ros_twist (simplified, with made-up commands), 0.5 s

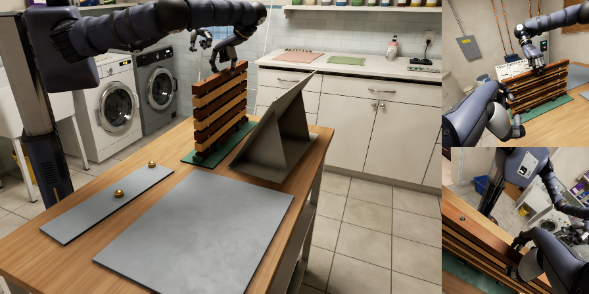R 536 -290 276, -2 0 -100, -64 77 1, 40, tips 15 20 124, 23 74 126, 6 74 125, -10 42 60, -22 38 56. L 556 -22 304, -25 -45 -85, -56 79 -26, 19, tips 17 -23 107, 17 -71 108, 6 -44 74, -10 -40 66, -22 -39 59. Base. Camera 43 -1296 550, 38 80 -46, 90 -43 -1

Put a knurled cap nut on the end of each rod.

right_twist: {linear: {x: 0.000, y: 0.001, z: 0.054}, angular: {x: 0.00, y: 0.00, z: 0.00}}
right_gripper: {position: 0.040}
right_thumb: {thumb_x: 0.000, thumb_y: 0.000, thumb_z: 0.000}
right_index: {index_x: 0.000, index_y: 0.000, index_z: 0.000}
right_middle: {middle_x: 0.000, middle_y: 0.000, middle_z: 0.000}
right_ring: {ring_x: 0.000, ring_y: -0.001, ring_z: 0.006}
right_little: {little_x: -0.001, little_y: 0.000, little_z: 0.002}
left_twist: {linear: {x: 0.000, y: 0.000, z: 0.000}, angular: {x: 0.00, y: 0.00, z: 0.00}}
left_gripper: {position: 0.019}
left_thumb: {thumb_x: 0.000, thumb_y: 0.000, thumb_z: 0.000}
left_index: {index_x: 0.000, index_y: 0.000, index_z: 0.000}
left_middle: {middle_x: 0.000, middle_y: 0.000, middle_z: 0.000}
left_ring: {ring_x: 0.000, ring_y: 0.000, ring_z: 0.000}
left_little: {little_x: 0.000, little_y: 0.000, little_z: 0.000}
cmd_vel: {linear: {x: 0.000, y: 0.000}, angular: {z: 0.000}}
